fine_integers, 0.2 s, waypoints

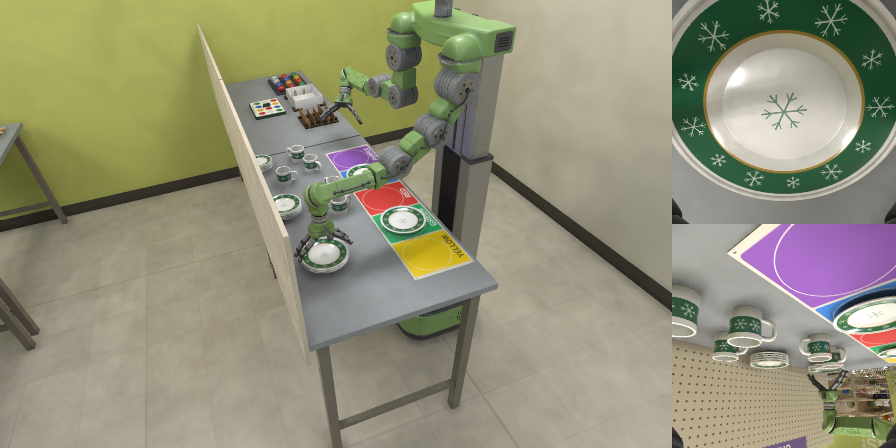R 262 -537 973, 41 53 -74, -79 62 0, 126, tips 18 -101 127, 18 102 128, -18 102 128, -18 -102 129. L 622 254 864, 0 0 -100, 100 9 0, 126, tips 19 101 127, 18 -102 129, -18 -102 128, -18 101 129. Base. Camera 912 1432 1919, -22 -76 -61, -94 33 -7
26241,-53674,97335,-10703,22057,4108,12610,1843,-10078,12722,1842,10234,12848,-1842,10233,12849,-1842,-10230,12852,62235,25441,86362,-21175,-23182,49,12610,1877,10067,12739,1842,-10212,12887,-1842,-10242,12847,-1842,10111,12937,0,0,0

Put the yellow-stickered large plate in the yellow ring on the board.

26245,-53682,97340,-10711,22067,4092,12610,1843,-10076,12705,1842,10203,12884,-1842,10203,12884,-1842,-10202,12885,62295,25440,84594,-20448,-23807,49,12610,1876,10026,12737,1842,-10217,12880,-1842,-10173,12853,-1842,10158,12921,-3,-17,-3
